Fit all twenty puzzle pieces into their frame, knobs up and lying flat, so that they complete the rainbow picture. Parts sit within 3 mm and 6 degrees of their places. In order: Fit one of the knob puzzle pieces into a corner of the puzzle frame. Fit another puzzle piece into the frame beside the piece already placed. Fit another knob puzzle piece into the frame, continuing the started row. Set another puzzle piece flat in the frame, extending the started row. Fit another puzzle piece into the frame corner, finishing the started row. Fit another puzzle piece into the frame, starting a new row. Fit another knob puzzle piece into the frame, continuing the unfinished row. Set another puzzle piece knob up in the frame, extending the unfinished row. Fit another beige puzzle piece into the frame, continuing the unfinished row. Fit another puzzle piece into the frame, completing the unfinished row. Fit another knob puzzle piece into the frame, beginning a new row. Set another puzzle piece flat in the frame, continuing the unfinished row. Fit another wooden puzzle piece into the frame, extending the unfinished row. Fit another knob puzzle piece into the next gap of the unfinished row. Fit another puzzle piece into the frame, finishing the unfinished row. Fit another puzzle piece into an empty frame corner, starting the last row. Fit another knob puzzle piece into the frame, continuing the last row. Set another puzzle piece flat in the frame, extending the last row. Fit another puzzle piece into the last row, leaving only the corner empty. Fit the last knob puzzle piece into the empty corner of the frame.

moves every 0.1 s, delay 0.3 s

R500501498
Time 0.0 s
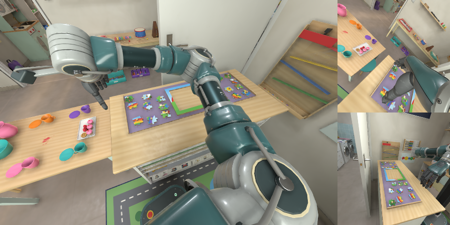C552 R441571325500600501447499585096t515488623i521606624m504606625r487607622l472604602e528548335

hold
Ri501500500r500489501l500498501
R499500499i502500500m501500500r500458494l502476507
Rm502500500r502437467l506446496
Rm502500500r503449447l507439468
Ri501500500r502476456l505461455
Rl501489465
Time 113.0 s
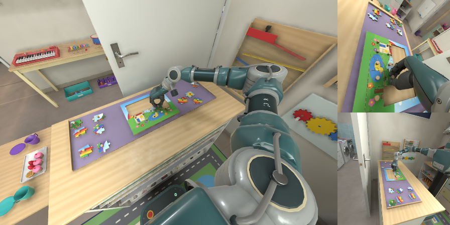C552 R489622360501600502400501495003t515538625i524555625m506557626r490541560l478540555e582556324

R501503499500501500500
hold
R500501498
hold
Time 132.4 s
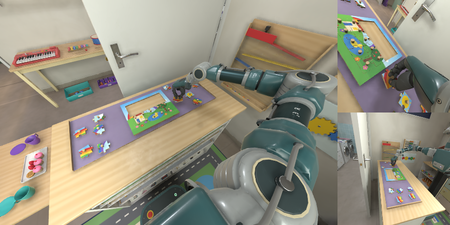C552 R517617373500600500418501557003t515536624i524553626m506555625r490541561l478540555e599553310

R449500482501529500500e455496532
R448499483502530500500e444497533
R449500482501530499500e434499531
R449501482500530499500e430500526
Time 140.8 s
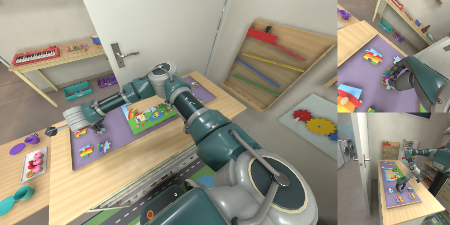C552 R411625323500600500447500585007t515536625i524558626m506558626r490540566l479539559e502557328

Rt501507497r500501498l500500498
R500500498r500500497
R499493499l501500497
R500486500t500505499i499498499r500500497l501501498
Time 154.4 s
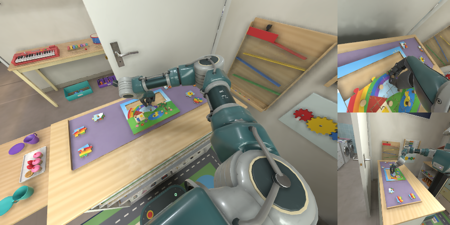C552 R471622363499600498550502587003t514538625i524556626m506556626r490541561l478540555e540555336

Rt500499500i500501500m500501500
Rt500498500i500502500m500502500
Rt500498500i500503500m500503500
Rt500497500i500504500m500503500
Rt500490500i500510500m500509500r500500502l500500502
Rt500492499i500510499m500510499l500499503
Rt501495499i500509499m500506499l500499504
Rt501500499i500506499m500501499r500500502
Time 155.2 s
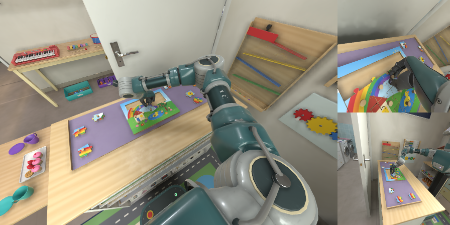C552 R471622363499600498550502587010t514535625i524559626m506560626r490541561l478540555e540555336

R499496498501500500500i500499500m500497500
R499487498501500499500i500496501r500500502l501500501
R503484499501501499500i500495501
R510488501501503499500r500499501
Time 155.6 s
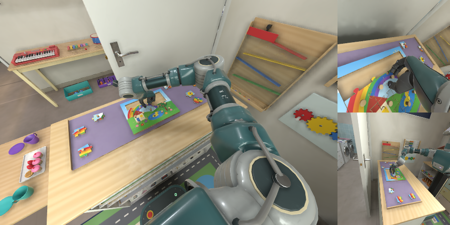C552 R471622363499600498550502587025t515529624i524569625m506567625r490541563l478539559e540555336

R521494503500505499500i500498500r500499501
R533498504500508500500
R543500505500510500500
R549501506500512500500
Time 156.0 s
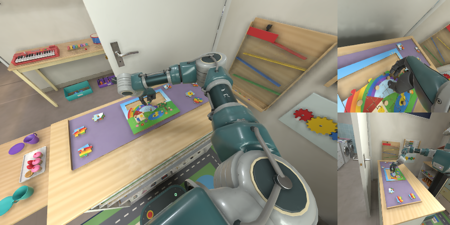C552 R474617364500600500552500585020t515529624i524565626m506565625r490541565l479539559e544553336

R551501507500513500500
R552500507500513499500
R552500507500512499500
R552500508500513500500
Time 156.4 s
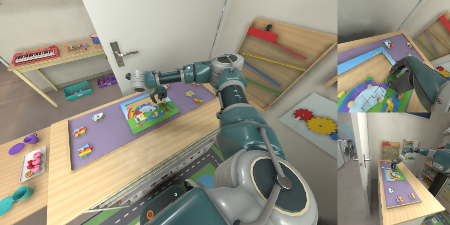C552 R491616366500600500563500577020t515529624i524564625m506565625r490540566l479539559e555553334

R553500508500513500500
R553500507500513499500
R552501507500513499500
R552501507500512500500
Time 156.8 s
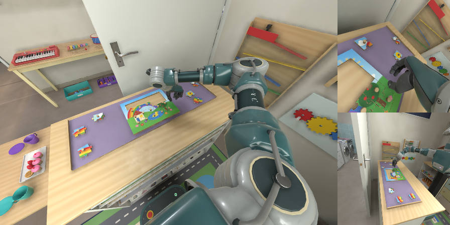C552 R514616370500600500577501564020t515529624i524564625m506565625r490540566l479539559e572554329

R547500506501511500500
R539499505501510499500
R527502504500507499500
R516505502500504500500
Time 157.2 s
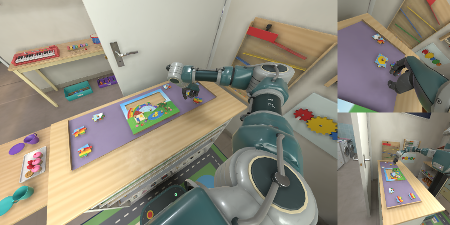C552 R537617374500600499588501548020t515529624i524564625m506565625r490540566l479539559e586554321

R508505500500502500500
R502503499
hold
hold
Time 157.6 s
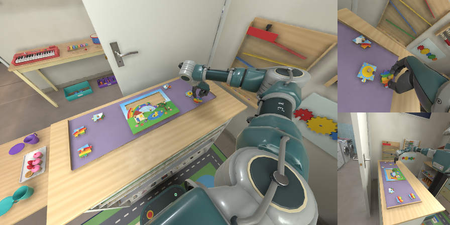C552 R550618376500600500593500537020t515529624i524564625m506565625r490540566l479539559e592555317

Re500490500
hold
hold
hold
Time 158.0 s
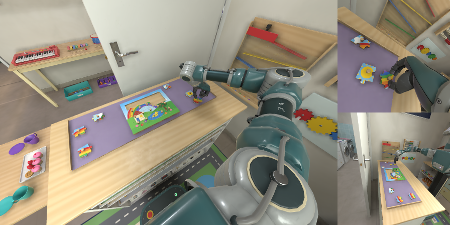C552 R550618376500600499593500537020t515529624i524564625m506565625r490540566l479539559e592555317

hold
hold
hold
R500499499
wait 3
R500504498
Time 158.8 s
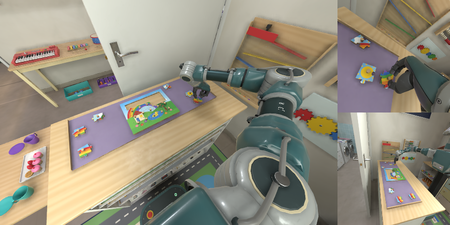C552 R550618376500600499593500537020t515529624i524564625m506565625r490540566l479539559e592554317

R500507498e499495502
R500510499
R499511499t500502500i500497500m500498500
R500510498t500504500i500495500m500496500
R500505499i500495500m500496500
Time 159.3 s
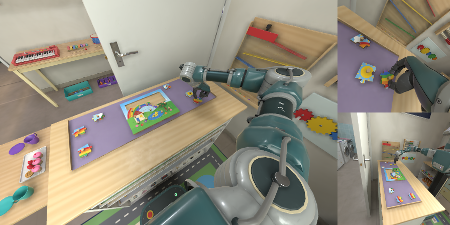C552 R551620376500600499593500537020t515529624i524564625m506565625r490540566l479539559e591554317

R500502499t500504500i500494500m500496500
Rt500503500i500494500m500496500
Rt500503500i500494500m501496500
Rt500504500i500494499m501495500
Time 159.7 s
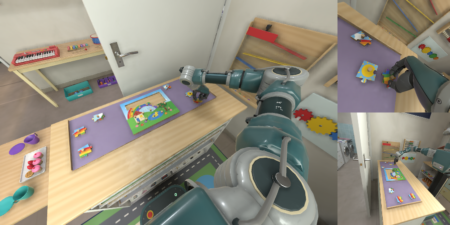C552 R550624376500600499593500537012t515533624i524559626m506561625r490540566l479539559e591554318

Rt500502500m500495500
Rt500503499i499498499m500499499
Rt500504498r500501498l500500498
R500493499t500507498i499497499m500498498r500500497
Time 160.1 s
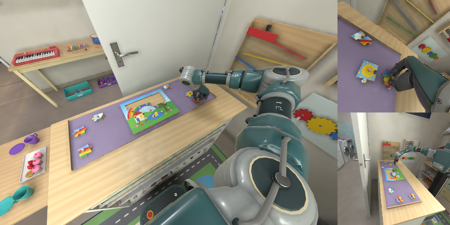C552 R550624376500600500593500537005t515535624i524554626m507557625r490540566l479539559e591554318

R499485499t500506499l500500497
R496482498501496500500r500500497
R493484498500491500500
R488490498500483500500t501505499i499498500l500501499
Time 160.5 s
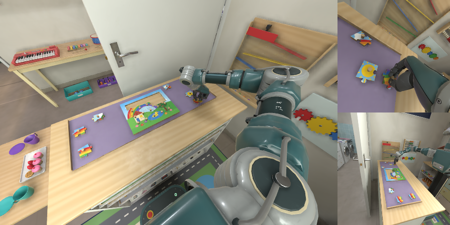C552 R551623376500600499593500537004t515536624i524553625m507557625r490541564l479539558e591554317

R482496498500476500500
R478499497500472500500
R476500497500469501500
R476500497500467501500
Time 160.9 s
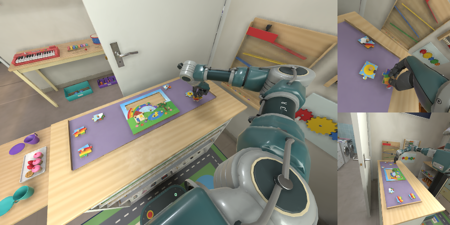C552 R547616376500600500584500554004t515536625i524553626m507557625r490541561l479540556e593553316

R476500496500467501500
R476501496500467501500
R476501497500467501500
R476500497500468501500
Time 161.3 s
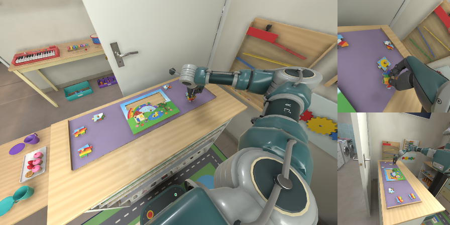C552 R538616375501600499555500583004t515536625i524553626m507557625r490541561l478540556e595553314

R475500496500468501500
R475500497500467502500
R476500497500467502500
R477500497500467501500
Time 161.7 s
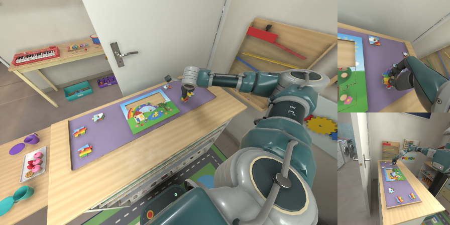C552 R526616374501600499503501600004t515536625i524553626m507557625r490541561l478540556e598554311

R476501497500467501500
R475500497500468501500
R475500497500468502500
R476500497500467502500
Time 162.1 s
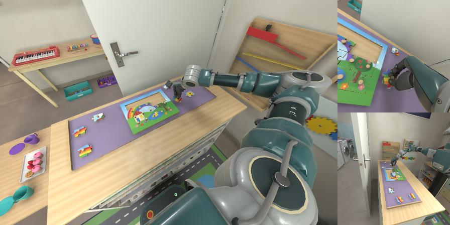C552 R517616373501600500460501592004t515536625i524553626m507557625r490541561l478540556e598554311

R477500497500467501500
R476500497500467501500
R475500497500467501500
R475500497501466501500
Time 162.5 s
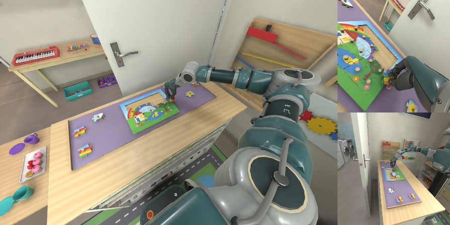C552 R506616373500600500421500562004t515536625i524553626m507557625r490541561l478540556e594554315

R476499497501466501500e469493521
R476499497500467500500e464492521
R476498497501468500500e463499519
R480501496500472501500
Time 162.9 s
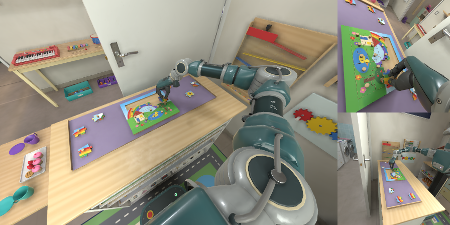C552 R494616372500600500401500510004t515536625i524553626m507557625r490541561l478540556e581555324

R485500498500479501500
R490504498500486500500
R494508498500492500500
R498509498
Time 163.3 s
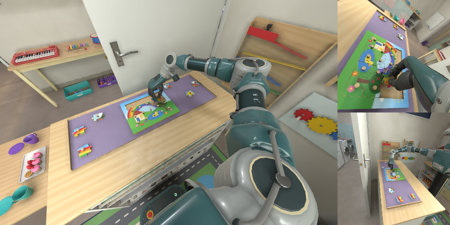C552 R486615371500600500404500470004t515536625i524553626m507557625r490541561l478540556e570554330

R500509499
R500506499
hold
hold
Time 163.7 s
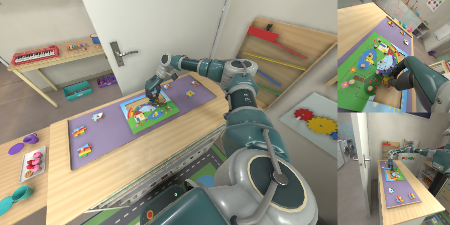C552 R483618371500600499410499457004t515536625i524553626m507557625r490541561l478540556e564557332

hold
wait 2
R499500498501498496500
R497501496501497491500
R496501495500497491500
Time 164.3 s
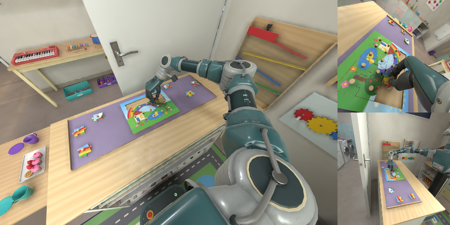C552 R483619371500600500409500457004t515536625i524553626m507557625r490541561l478540556e564557332

R498503497500499495500
hold
R501502499
hold
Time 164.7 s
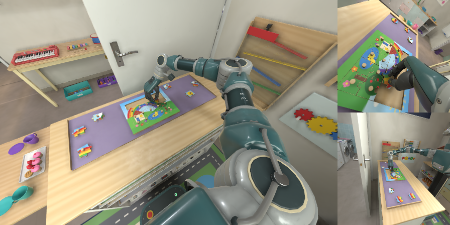C552 R482619370510600500412509454004t515536625i524553626m507557625r490541561l478540556e560556333

R500503499
R500504499
R500504498
R500504498
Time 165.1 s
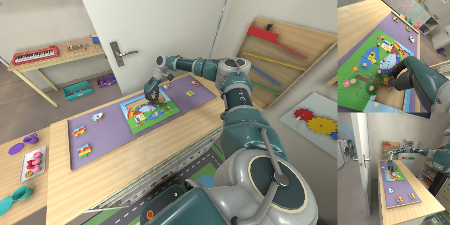C552 R482620370510599500411509455004t515536625i524553626m507557625r490541561l478540556e559556333

R500503499
R500502499
hold
hold
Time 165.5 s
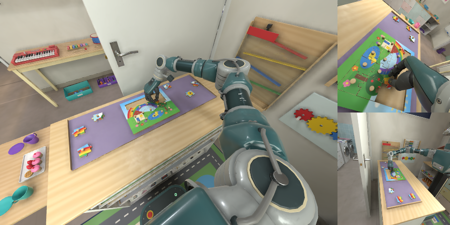C552 R482621370510599500411509455004t515536625i524553626m507557625r490541561l478540556e559557333

Rt500504499i500498499m500498500
Rt500501500i500499500m500499500
Rt500499500i500501500m500501500
Rt500499500i499502500
Rt500498500i500502500m500502500
Rt500497500i500503500m500503500
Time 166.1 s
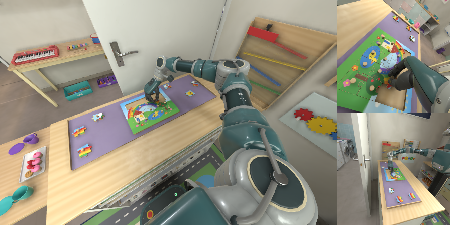C552 R482622370510599500411509455004t515536625i524553626m507557625r490541561l478540556e559557333

Rt500495500i501510501m500507500r500500501l500500501
Rt500495500i500513500m500510500r500500502l500500502
Ri500514500m500509500
Ri499510498m500503500r500500502l500500502
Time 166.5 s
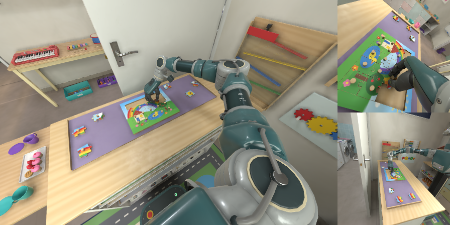C552 R483622370510599500411509455009t515533625i524555626m507559625r490541561l478540556e559557333

R499500499t500500499r500500502
R500492499500499502500i500502499
R500484498500499505500i501496501m500500501r500500502l501500501
R495485496500500507500i501495501m500498500e507495498
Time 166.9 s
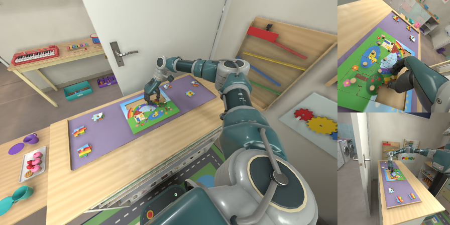C552 R482622370510599500411509455024t515529625i523569625m507567625r490541564l478540558e559557333

R486490493500501507500i500495501m500497500l500499501
R473496490500501504500l500499501
R462500486500501501500
R454501482500502500500e471499507
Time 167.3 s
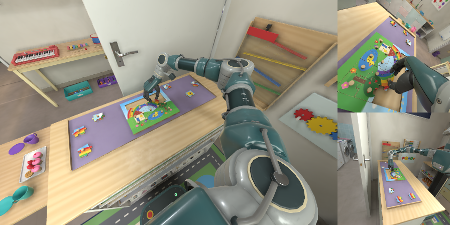C552 R481617369502600500411502454022t515529624i524566625m507566625r491540566l479540559e561556332

R450500481500502500500e467497506
R449499480500502500500e464498505
R449500480501502500500e461499504
R449501481501502500500e461499501
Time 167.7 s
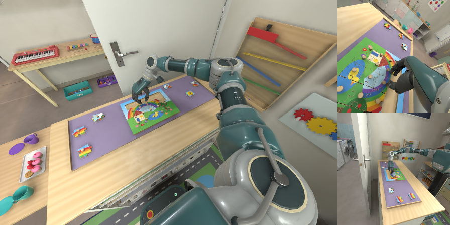C552 R464616363500600500410500456020t515529624i524564626m507564625r491540566l479539560e554556334

R448500481501502501500e457500500
R448500481500502501500e456500497
R449500480500502500500
R448500481501502500500
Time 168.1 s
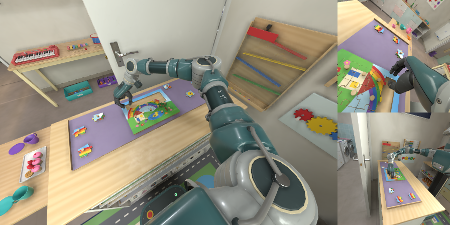C552 R438616354500600500409500459020t515529624i524564626m507564625r491540566l479539560e533555336

R450501481501502500500
R457501483
R467501487501501501500e469501488
R479503492e479500491
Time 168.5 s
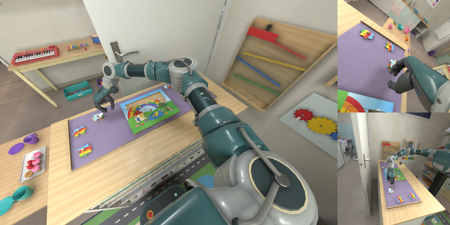C552 R416616346501600500408501462020t515529624i524564626m507564625r491540566l479539560e513556332

R488505495
R495505497
hold
R500501499500501500500
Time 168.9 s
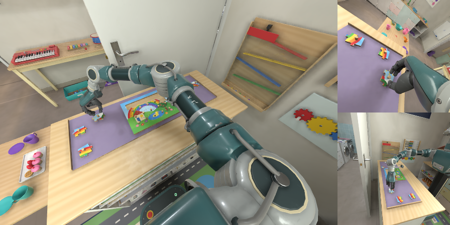C552 R406617343500600500407500462020t515529624i524564626m507564625r491540566l479539560e504556328

hold
hold
hold
R500503499
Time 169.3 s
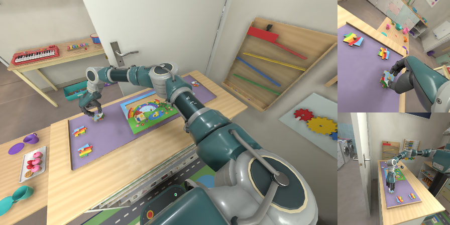C552 R405618343500600500407500463020t515529624i524564626m507564625r491540566l479539560e503557328

R500507499
R499511499
R500513498t500501500i500496499m500498500
R500510498t500503500i500494499m500495500e497503497
R500506498i500495500e495500498
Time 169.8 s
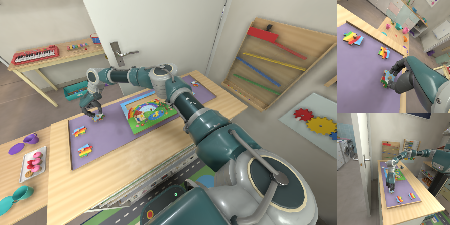C552 R405620343500600500407500463020t515529624i524564626m507564625r491540566l479539560e503558328

Rt500503500i500496500m500495500
Rt500503500i500496500m500495500
Rt500503500i500496500m500495500
Rt500503500i500496500m500495500
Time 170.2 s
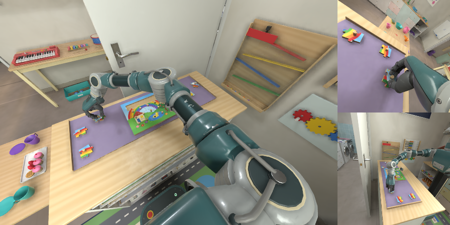C552 R405625343500600500407500463012t515532624i524558625m507559625r491540566l479539560e502561327

Rt500501500i500496500m500495500
Ri500498500m500499500
R500501499t500505499m499499499r500500499l500500498
Ri499500499r500500497
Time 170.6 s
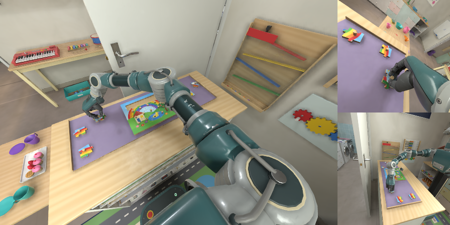C552 R405625343500600500407500463006t515534624i524554626m507554626r491540566l479539560e502561327

Rt500506499i499498500m500497499l501500497
R500502499i499498499r500500497
Ri500497499l500501498
Rr499501498
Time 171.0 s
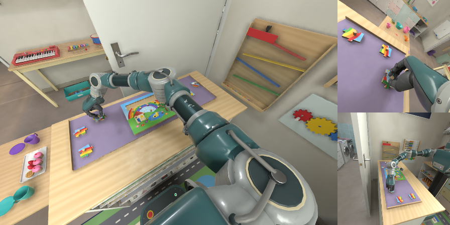C552 R405625343500600500407500463005t515535624i524554625m506554625r491540564l479539558e502561327

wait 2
R501494498
R502486499
R507482501500503500500
R514484503500506500500
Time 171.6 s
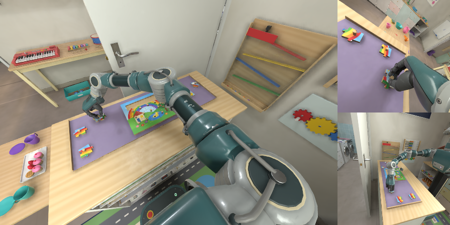C552 R405625343500600500407500463004t515535625i524554625m507554626r490541561l478540556e502561327

R526488509500512500500
R537493513500517500500e544480515
R546497516500520500500e549477513
R550500517500522499500e549478509
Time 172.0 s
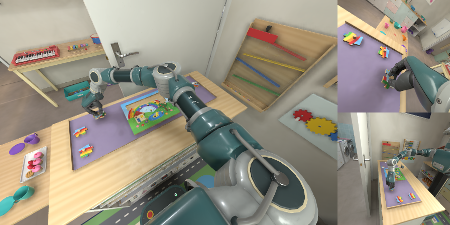C552 R408618344500600500405500467004t515535625i524554625m507554626r490541561l478540556e507557330

R551502517499523499500e548476504
R550500517500524500500e544477501
R550500517500524499500e542476497
R551501517500524499500e539480495
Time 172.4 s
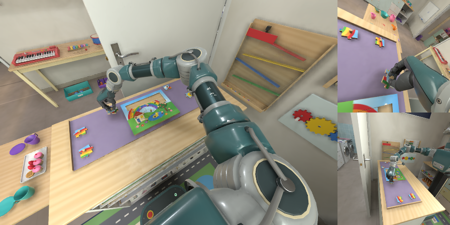C552 R429617352500600500400500500004t515535625i524554625m507554626r490541561l478540556e533545335

R551501518500523499500e541495495
R550501518500523499500e543504494
R550501518500524499500e543509492
R550500517500524500500e541510490
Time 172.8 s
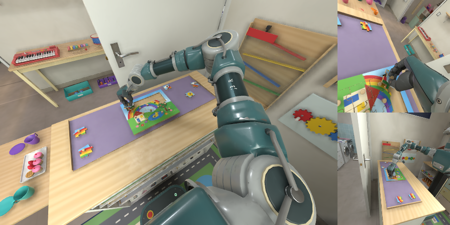C552 R449616359500600500405500531004t515535625i524554625m507554626r490541561l478540556e546537334

R550500517500523500500e538507488
R548500517500522499500e534504487
R541500515500519499500e525502489
R532502511500515499500
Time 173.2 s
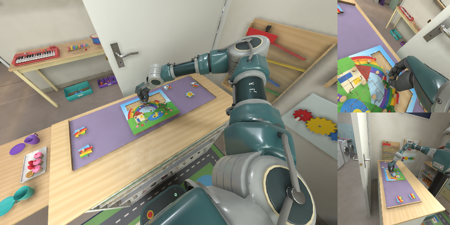C552 R471617368500600500422500562004t515535625i524554625m507554626r490541561l478540556e566541330

R521505507500510499500
R511508503500506499500
R505509500
R501509499
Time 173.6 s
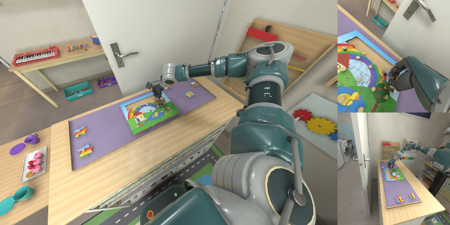C552 R489616375500600500442500582004t515535625i524554625m507554626r490541561l478540556e577542326

R500505499
hold
hold
hold
